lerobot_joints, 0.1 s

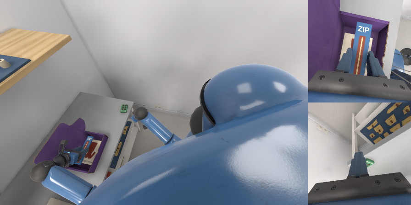R joints -18 -10 120 -4 -86 7, 443 -115 935, 41 7 -91, -17 99 0, 0. L joints 28 -6 118 29 -100 116, 430 281 952, 36 -35 -86, -69 -72 0, 39. Torso joints 763. Base. Head -34 57. Camera 88 -39 1675, 45 -30 -84, -56 -83 0
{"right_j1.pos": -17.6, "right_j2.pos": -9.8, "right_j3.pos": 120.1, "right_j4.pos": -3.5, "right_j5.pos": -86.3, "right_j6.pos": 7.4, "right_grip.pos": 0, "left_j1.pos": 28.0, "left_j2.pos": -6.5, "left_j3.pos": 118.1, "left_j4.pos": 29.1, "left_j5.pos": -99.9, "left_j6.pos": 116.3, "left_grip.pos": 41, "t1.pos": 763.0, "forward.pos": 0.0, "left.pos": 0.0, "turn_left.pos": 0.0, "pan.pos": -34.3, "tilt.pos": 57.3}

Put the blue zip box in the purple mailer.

{"right_j1.pos": -17.6, "right_j2.pos": -9.8, "right_j3.pos": 120.1, "right_j4.pos": -3.5, "right_j5.pos": -86.3, "right_j6.pos": 7.4, "right_grip.pos": 1, "left_j1.pos": 27.6, "left_j2.pos": -7.7, "left_j3.pos": 111.1, "left_j4.pos": 28.5, "left_j5.pos": -92.6, "left_j6.pos": 112.6, "left_grip.pos": 36, "t1.pos": 762.9, "forward.pos": -0.1, "left.pos": 0.1, "turn_left.pos": 0.0, "pan.pos": -34.3, "tilt.pos": 57.3}
